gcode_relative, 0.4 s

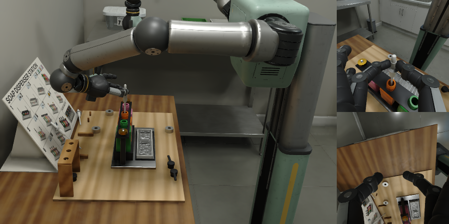R 494 -470 261, 0 0 -100, -99 14 0, 35, tips 0 -27 145, 23 101 130, 0 26 146, -23 102 129. L 512 7 244, -77 -55 -34, -57 82 -2, 5, tips 0 13 144, 23 -78 144, 0 -10 146, -23 -78 145. Base. Camera 455 1258 764, -8 -90 -43, -100 6 6

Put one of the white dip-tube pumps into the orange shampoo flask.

T1 G91 G1 X0.0 Y0.0 Z0.0 A0.0 B0.0 C0.0 S35.5
T2 G91 G1 X-0.4 Y-0.6 Z-44.7 A0.0 B0.0 C0.0 S0.0
